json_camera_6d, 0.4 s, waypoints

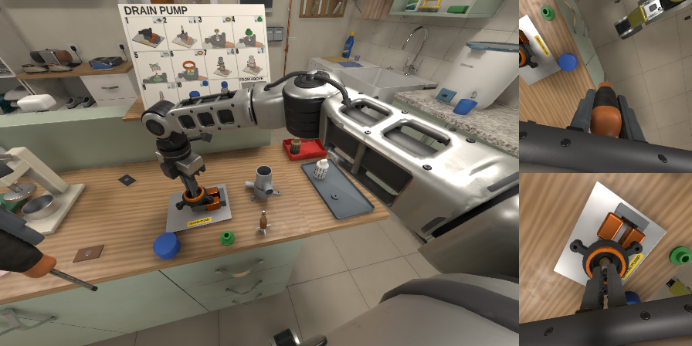R -197 41 499, 0 72 70, 87 34 -35, 7. L -270 82 182, 2 73 68, -38 64 -67, 29. Base. Head -20 44. Camera 472, 0 -72 -69
{"right": {"position": [-0.197, 0.041, 0.499], "rotation": [0.491, -0.605, 0.627, 0.871, 0.344, -0.351], "gripper": 0.007}, "left": {"position": [-0.270, 0.082, 0.182], "rotation": [0.927, 0.241, -0.288, -0.375, 0.637, -0.673], "gripper": 0.029}, "base": [0.000, 0.000, 0.000], "head": [-0.350, 0.767]}

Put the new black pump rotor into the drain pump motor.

{"right": {"position": [-0.197, 0.043, 0.502], "rotation": [0.491, -0.605, 0.627, 0.871, 0.344, -0.350], "gripper": 0.000}, "left": {"position": [-0.270, 0.082, 0.182], "rotation": [0.927, 0.241, -0.288, -0.375, 0.637, -0.673], "gripper": 0.000}, "base": [0.000, 0.000, 0.000], "head": [-0.348, 0.766]}
